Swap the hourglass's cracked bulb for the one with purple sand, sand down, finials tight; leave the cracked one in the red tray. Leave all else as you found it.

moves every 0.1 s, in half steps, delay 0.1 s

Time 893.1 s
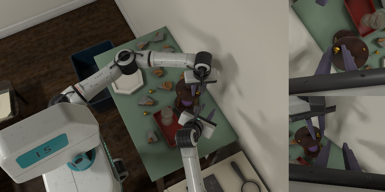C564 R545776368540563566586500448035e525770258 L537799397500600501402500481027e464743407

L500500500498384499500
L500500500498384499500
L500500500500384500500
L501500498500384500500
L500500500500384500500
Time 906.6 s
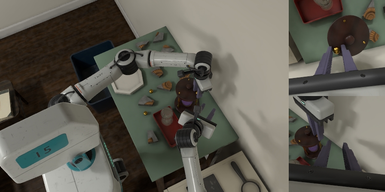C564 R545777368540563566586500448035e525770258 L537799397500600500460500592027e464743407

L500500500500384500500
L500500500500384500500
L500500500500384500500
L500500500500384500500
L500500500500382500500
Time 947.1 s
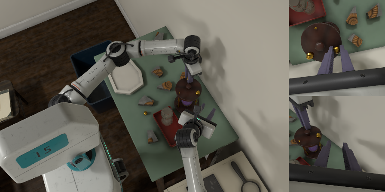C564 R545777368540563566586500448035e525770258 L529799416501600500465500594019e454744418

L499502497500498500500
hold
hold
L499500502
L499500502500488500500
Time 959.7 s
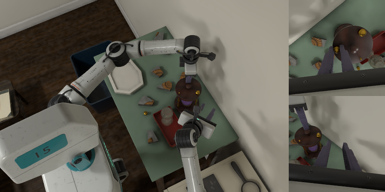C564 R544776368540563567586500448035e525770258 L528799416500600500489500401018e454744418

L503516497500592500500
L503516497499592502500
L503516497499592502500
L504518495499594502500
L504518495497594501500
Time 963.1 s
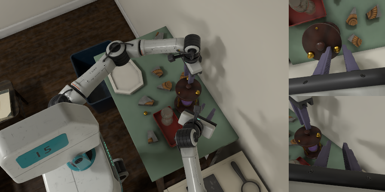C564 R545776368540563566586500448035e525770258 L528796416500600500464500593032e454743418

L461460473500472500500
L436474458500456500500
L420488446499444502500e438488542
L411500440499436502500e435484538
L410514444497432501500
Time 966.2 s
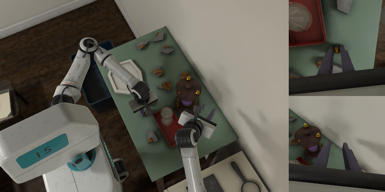C564 R545776368540563566586500448035e525770258 L475842392500600500413500451019e417760437

hold
L500496500500496500500
L500472500500470500500
L504444501500440500500
L514426503499418502500
L527418508499406502500
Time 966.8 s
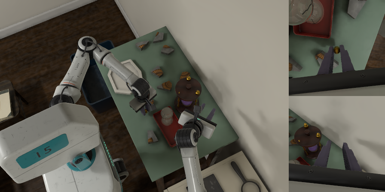C564 R545776368540563566586500448035e525770258 L476831392500600500440500420019e417757438

L541420510500400500500e527466497
L547422512500400500500
L550422514500400500500
L551422512500400500500
L551424512502400501500
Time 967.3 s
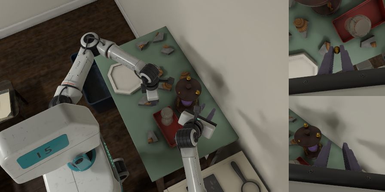C564 R545776368540563566586500448035e525770258 L488811395500600499521499402019e423751436

L553424513502400501500
L554426511500400500500
L556434509500400500500
L566452507503402499500e551466471
L572470500503406499500e555470466
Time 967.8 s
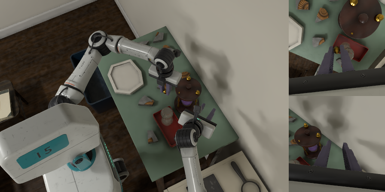C564 R545776368540563566586500448035e525770258 L503791397500600499592500462019e436742431

L572490496501408498500
L563508495501412498500
L539528497501426498500
L515538499501444498500
L502526501500470500500
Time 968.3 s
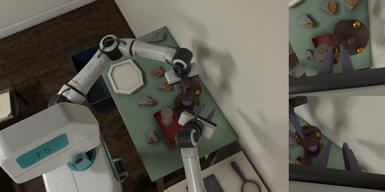C564 R545777368540563566586500448035e525770258 L518793396500600500592500539019e448738422

hold
hold
hold
L495500507500486500500
L493502513500472500500
L493504513500472500500
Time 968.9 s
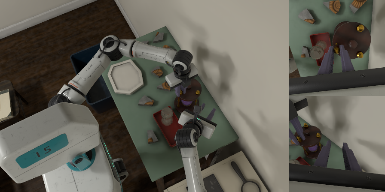C564 R545776368540563566586500448035e525770258 L518795397500600500587500550019e448740423

L495506509500478500500
L498508506
L499510502
L500510500
L500508500
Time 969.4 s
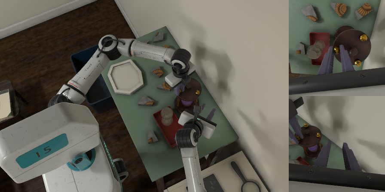C564 R545777368540563566586500448035e525770258 L517797399500600500577500563019e446741424

L500508500
L500508500
L500506500500498500500
hold
hold
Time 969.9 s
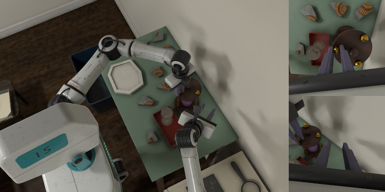C564 R544776368540563566586500448035e525770258 L517798399500600500577500564019e446741424

L500506500500550500500
L500506500500600500500
L500506500500616500500
L500506500500618500500
L500506500500618500500
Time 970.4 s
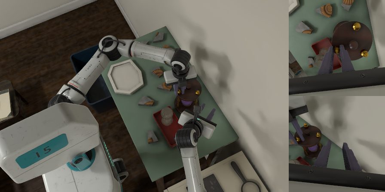C564 R545776368540563566586500448035e525770258 L517798399500600500599500510019e447742424

L500506500500618500500
L500506500500618500500
L500506500500618500500
L500506500500618500500e500500500
L500506500500618500500
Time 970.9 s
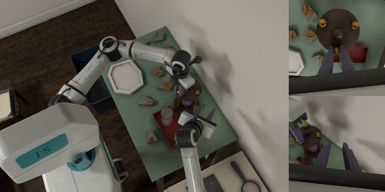C564 R545776368540563566586500448035e525770258 L517798399500600500553500415019e447743424

L500506500500618500500
L500506500500618500500
L500506500500620500500
L500506500500620500500
L500506500500618500500
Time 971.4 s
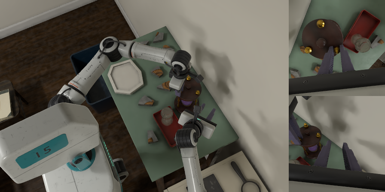C564 R545776368540563566586500448035e525770258 L517798399500600500447500415019e447744424

L500506500500618500500
L500506500500618500500
L500506500500618500500
L500506500500618500500
L500506500500618500500
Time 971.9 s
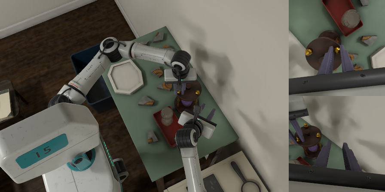C564 R545776368540563566586500448035e525770258 L517798399500600500401500510019e447745424

L500506500500618500500e497498501
L500506500500618500500
L500506500500618500500
L500506500500610500500
L500506500500570500500
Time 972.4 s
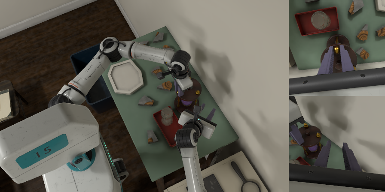C564 R545776368540563566586500448035e525770258 L517799399500600500475500597019e447745424

hold
hold
hold
L500500500
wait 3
L500500500500500500510
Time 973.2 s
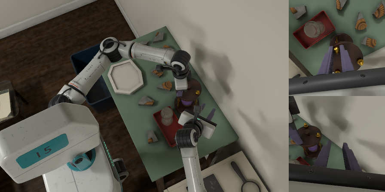C564 R545776368540563566586500448035e525770258 L517799399500600500495500600019e447745424

L500500500500500500508
hold
hold
hold
hold
L500502500500482500500
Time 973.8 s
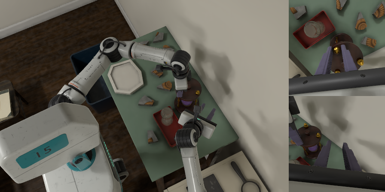C564 R545776368540563566586500448035e525770258 L517799399500600500495500600027e447745424

L500504500500436500500
L500504500500400500500
L500502500500386500500
L500500500500384500500
L500500500500384500500
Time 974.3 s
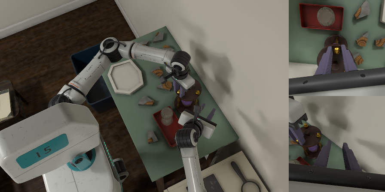C564 R545776368540563566586500448035e525770258 L517799399500600500427500569027e447745424

L500500500500382500500
L500500500500382500500
L500498500500384500500
L500498500498384499500e497492501
L500500500498384499500
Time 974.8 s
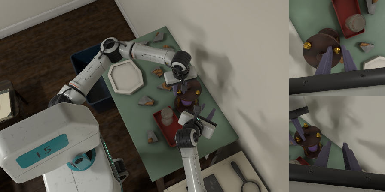C564 R545777368540563566586500448035e525770258 L517799399500600500406500465027e447745424

L500500500500384500500
L500500500500384500500
L500498500500384500500
L500498500500384500500
L500500500500382500500
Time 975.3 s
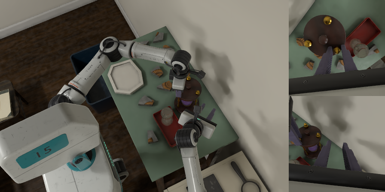C564 R545776368540563566586500448035e525770258 L517799399500600500490500400027e447744424

L500500500500382500500
L500500500500384500500
L500500500500384500500
L500500500500384500500e500492500
L500498500500384500500
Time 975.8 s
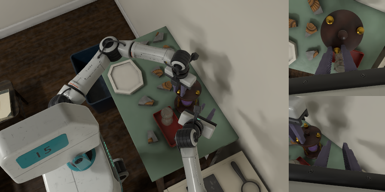C564 R545776368540563566586500448035e525770258 L517799399500600500591499458027e447743424

L500498500500384500500
L500500500500384500500
L500500500499384502500
L500498500499402502500
L500498500500446500500
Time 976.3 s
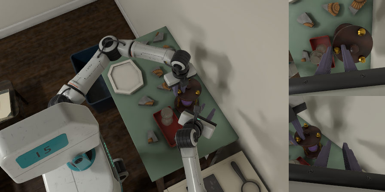C564 R545777368540563566586500448035e525770258 L517798399500600500585500552027e446742424

L500500500
hold
hold
L500500500500500500473
hold
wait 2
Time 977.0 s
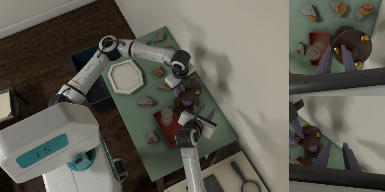C564 R545776368540563566586500448035e525770258 L517798399500600500577500564027e446742424

hold
hold
L500500500500520500500
L500500500500564500500
L500500500500602500500
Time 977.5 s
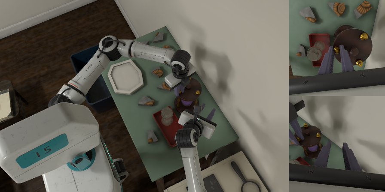C564 R545776368540563566586500448035e525770258 L517798399500600500585500553018e446742424

L500500500500614500500
L500500500500616500500
L500502500500616500500e498494499
L500502500500616500500
L500502500500618500500
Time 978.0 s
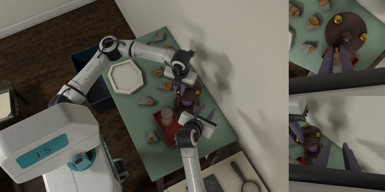C564 R545777368540563566586500448035e525770258 L517798399500600500587500450018e447742424

L500502500500618500500
L500502500500616500500
L500502500500616500500
L500502500500618500500
L500502500500618500500
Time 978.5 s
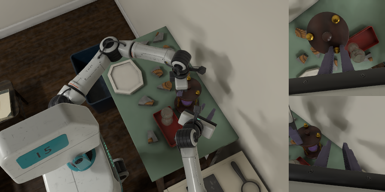C564 R545776368540563566586500448035e525770258 L517798399500600500493500400018e447743424

L500502500500616500500
L500502500500616500500
L500502500500616500500
L500502500500616500500
L500502500500616500500
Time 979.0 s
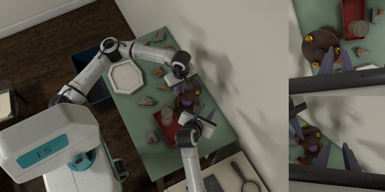C564 R545776368540563566586500448035e525770258 L517798399500600500407500463018e447744424

L500502500500618500500
L500502500500618500500
L500502500500616500500
L500502500500616500500e497496501
L500502500500616500500
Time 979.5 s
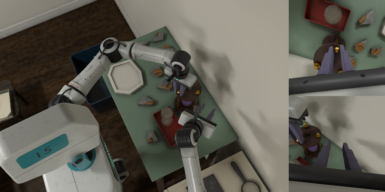C564 R545776368540563566586500448035e525770258 L517798399500600500434500575018e447745424

L500502500500616500500
L500502500500598500500
L500502500500552500500
L500502500500516500500
hold
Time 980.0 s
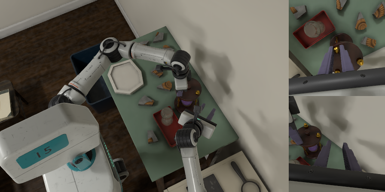C564 R545776368540563566586500448035e525770258 L517798399501600500496500600018e447745424

hold
L500502500500498500510
L500502500500498500509
hold
hold
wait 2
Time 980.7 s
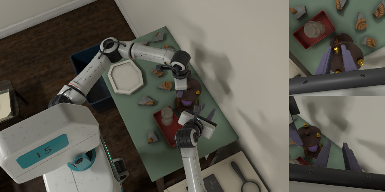C564 R545777368540563566586500448035e525770258 L517799399500600500496500600027e447745424

L500498500500480500500
L500498500500436500500
L500500500500398500500
L500500500500386500500
L500500500500384500500
